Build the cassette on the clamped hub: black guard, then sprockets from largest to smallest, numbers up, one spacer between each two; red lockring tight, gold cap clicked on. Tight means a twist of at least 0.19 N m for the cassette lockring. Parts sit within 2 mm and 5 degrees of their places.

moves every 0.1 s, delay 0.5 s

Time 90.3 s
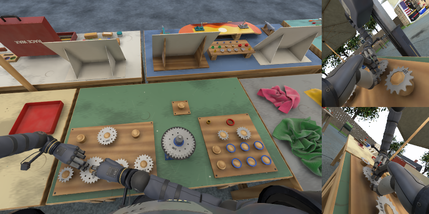C555 R431672281447582519421443522013t515532624i524560624m507562625r490540559l479540553e551633243 L411672288554582482424557532013t515468624i523441625m506440624r490459558l479459553e373581268 E495555

R541479512499496500500t500513496i500499500r500502499 L541479509500497500500
R542480513500496500500 L541480509500496500500e498489502
R541480513500496500500 L541480508500496500500
R541480512499496500500 L540480508500496500500
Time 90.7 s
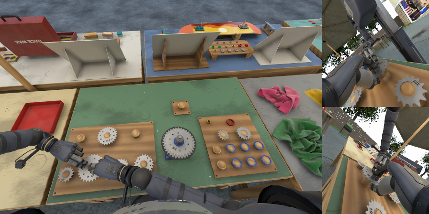C555 R435661282446582518420443520013t515532624i523559624m507561625r490541557l478541551e558633245 L414661289554582483423557530013t515468624i523441625m506440624r490458556l478459551e368572263 E495555

R541480512499497500500e543477523 L540480508500496500500
R541480512499497499500e542473522 L541480508500496500500
R541480512500496499500e543466526 L541480508500497500500
R541481512500496500500 L541480508500497500500
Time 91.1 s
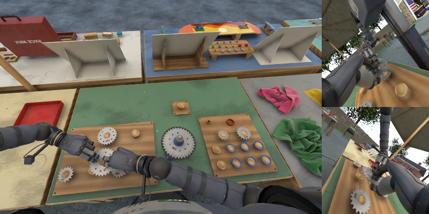C555 R453652287445582515419443516013t515532624i523559624m507561625r490543556l478542551e578628256 L432652293555582486422557526013t515468624i524441625m506440624r490457556l478459551e367567263 E495555

R541481513499496500500 L541480508500496500500
R539481512499496499500 L539480508500496500500t501488496
R530485509499497499500e527454521 L530485506500497500500
R521490506e516466514 L521490504501498500500
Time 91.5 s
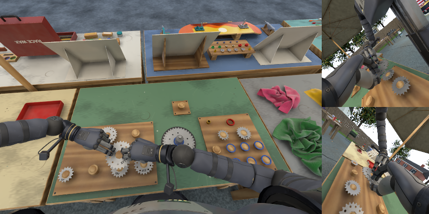C555 R473642293444582512419443511013t515532624i523559624m507561625r490543556l478542551e597615267 L452642297556582489420557521013t515469624i524441625m506440624r490457556l478459551e368565267 E495555

R516492504500498499500i500500501e511469514 L516492503
R515493506e510472510 L515492503500498500500
R517494507e511487493 L517493504
R524493508499498500500 L524492505500498501500
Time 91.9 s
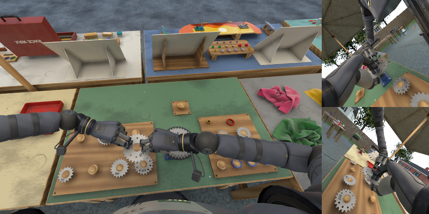C555 R489635297443582509418443508013t515532624i523559624m507561625r490543556l478542551e613594277 L467635300556582491419557517012t515468624i524442624m506440624r490457556l478459551e371565273 E495555

R531492509499497500500 L531490505500498501500
R536493510500497500500 L535492506501497500500
R539497511500497499500 L539497508501497500500
R538502512500497499500 L538502508500497500500
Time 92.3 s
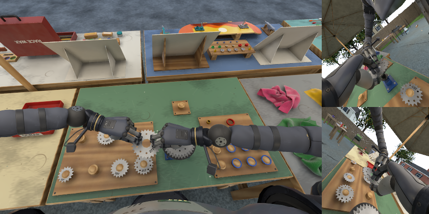C555 R496631299444582508418443506013t515532624i523559625m507561625r490543556l478542551e619584279 L475631302556582492419557515012t515469624i524442624m506440624r490457556l478459551e373564276 E495555

R534506511500497499500 L534506508500497500500
R528509509500498499500 L528508506500497501500
R522509507500499499500 L522508504
R515510504500499499500e501496500 L516509503t502487497i500501500m500501501
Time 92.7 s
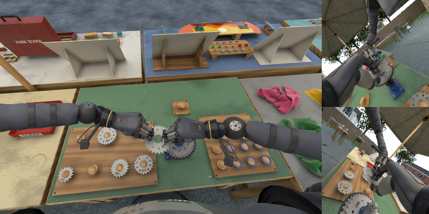C555 R512628303443582505418443503013t515532624i523559625m507561625r490543556l478542551e625582266 L490628306556582495418557512012t515469624i524442624m506440624r490457556l478459551e380566285 E495555

R508513502 L508513502
R502515502 L503515501
R499514501 L501514500
R499510500 L500510499
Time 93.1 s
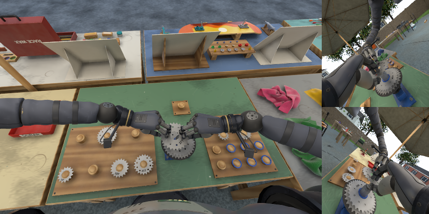C555 R525631307443582503418443500013t515532624i523559625m507562625r490543556l478542551e628579260 L503631308556583496418556509012t515469624i524442624m506440624r490457556l478459551e389571292 E495555

L500505499
hold
L500501500
hold
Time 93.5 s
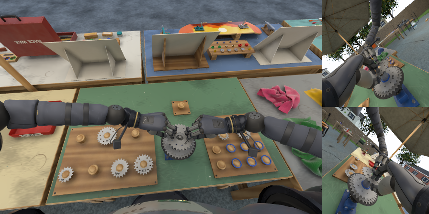C555 R528636308443582502418443499013t515532624i523559625m507561625r490543556l478542551e627581260 L505636309556583497418556509012t515469625i524442625m506440624r490457556l478459551e392575293 E495555

L500501501500500500500
R499502501 L500502501499500500500
R498503501499501499500 L499503501
R498504500 L500504500
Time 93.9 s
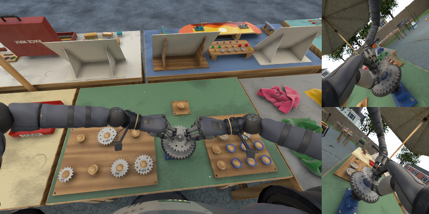C555 R528638308443582502418443499013t515532624i523559625m507561625r490543556l478542551e627582260 L505638309556583497418556509012t515468625i524442625m506440624r490457556l478459551e392576293 E495555

R499504500 L500505500
R499505500 L500505500
R499505500 L500505500
R499504500 L500504500t500487496
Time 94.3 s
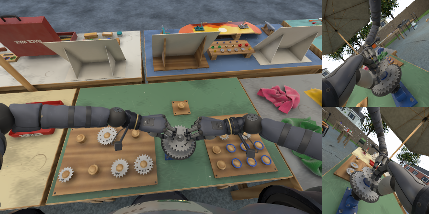C555 R527639308443582502418443500013t515532624i523559625m507561625r490543556l478542551e627582261 L505638309557582496418557508012t515468625i524442625m506440624r490457556l478459551e392577293 E495555

R499504500 L500504500
R499504500 L500504500
R499504500 L500504500
R499504500 L500505500
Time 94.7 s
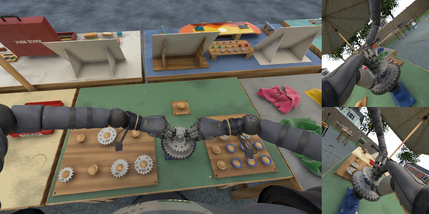C555 R528641308443582502418443501013t515532624i523559625m507561625r490543556l478542551e627583260 L505640309557582496418557508012t515468624i524442625m506440625r490457556l478459551e393579292 E495555

R499504501 L500505500
R499503501 L500504500
R499502500t500508498m499497499 Lt501492498i499500500
Rt500501500m500499500 Lt500499500i499500500m500501500
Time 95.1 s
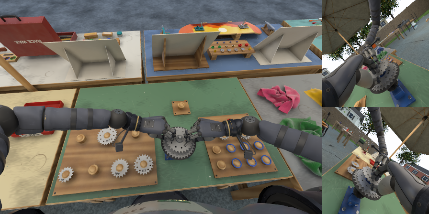C555 R528642308443582502418443501014t515532624i523559625m507561625r490543556l478542551e626584260 L505642309557582496418557508012t515468624i524442625m506440625r490457556l478459551e393580292 E495555

Rt500499500i500501500m500501500 Lt500501500i500499500m500499500
Rt500498500i500503500m500503500 Lt500502500i501497500m500497500
Lt500502499m500496500
L499501500m500498500
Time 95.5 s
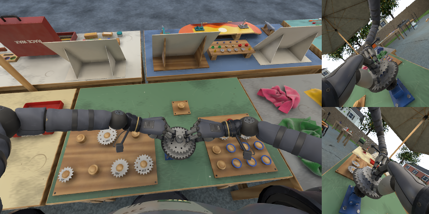C555 R528643308443582502418443501014t515532625i523559625m506561625r490543556l478542551e626585260 L505643309557582496418557508012t515468624i524442625m506440625r490457556l478459551e393581292 E495555

R500500500i500501500m501500500 Li500499500
Rt500500499m500499500
Lt500499500
R501500500 L498500500
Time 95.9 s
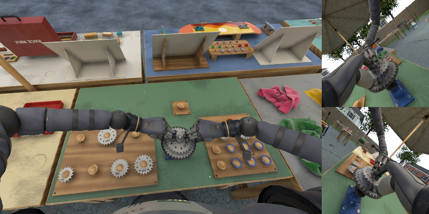C555 R527644308443582502418443501019t515529625i523561625m506563625r490543556l478542551e626585260 L506643309557582496418557508017t515471625i524440625m506438625r490457556l478459551e393581292 E495555

R502500500 L497500500
R503500500t501501500 L496500500
R505499500 L495500500
R507499499 L494499501i500499500r500501501l500500501
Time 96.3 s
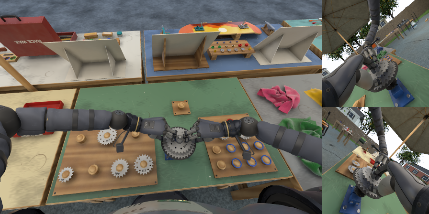C555 R527644308443582502418443501020t515528624i523562625m506563625r490543556l478542551e626585261 L505644309556582496418557508019t515472624i524439625m506437625r490457556l478459551e393581292 E495555

R509499499t500501500i500501500 L492499501i500498500m500499500r500502504l500501503
R512498500m500501500r500500503l500499501 L488498500
R514497500i500501500r500498506l501498505 L486496500i500498501m500499501r500501506l501502505
R515496499i500501500r500496505l500498504 L484495501l500500503
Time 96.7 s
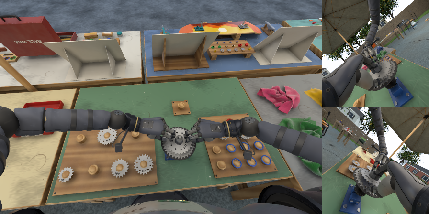C555 R529644308443582502418443501020t515528624i523562625m506563625r490543556l478542551e626584260 L504644309556583496418556508019t515472624i524439625m506437625r490457556l478459551e392580291 E495555

R516495499r500498505l501498504 L485496501t500499500r500500502l500500503
R513496499r500501503l501499503 L488497501r500500502
R509498500r500501503 L492498501r500500502l501500502
Rr500500502l500500502 L496499501r500500502
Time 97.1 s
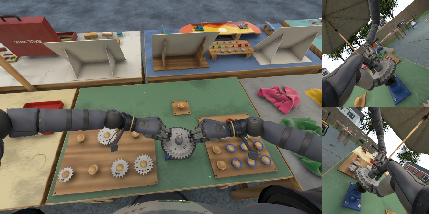C555 R535643308443582502418443501020t516529624i523563625m506564625r490542560l479540554e628581258 L498642309556583496418556508021t515472624i524436625m506436625r490459561l478461556e389578289 E495555

Lr500500502
Rr500499501l500500501 Ll500501501
Rl500501501 Lr500501501
Ri500501500
